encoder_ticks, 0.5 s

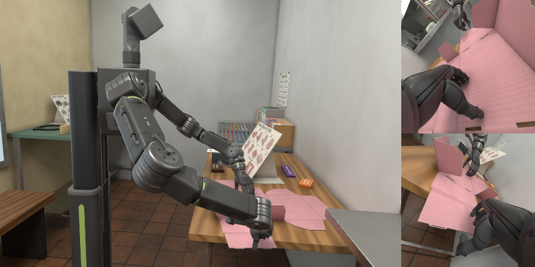R joints 32 55 -57 73 -64 45 98, 483 -294 13, 6 13 -99, 41 90 15, 28, tips 13 11 90, 13 68 91, 5 37 62, -9 33 56, -18 33 50. L joints 45 29 -71 76 77 -44 -39, 510 55 14, 1 -2 -100, -31 95 -2, 71, tips 12 3 104, 18 -81 105, 3 -81 105, -10 -81 102, -24 -81 89. Torso joints 785. Base. Camera 234 -1055 503, 8 98 -19, 100 -7 4
2412,2675,1399,2882,1322,2564,3162,28,13,11,90,13,68,91,5,37,62,-9,33,56,-18,33,50,2564,2377,1240,2913,2929,1548,1599,71,12,3,104,18,-81,105,3,-81,105,-10,-81,102,-24,-81,89,785,0,0,2048

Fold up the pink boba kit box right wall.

2406,2663,1411,2859,1341,2573,3134,28,13,11,90,13,67,91,5,37,62,-9,33,56,-18,33,50,2555,2367,1242,2889,2944,1557,1571,56,12,-9,105,18,-81,105,3,-84,106,-10,-82,102,-24,-81,89,784,0,0,2048
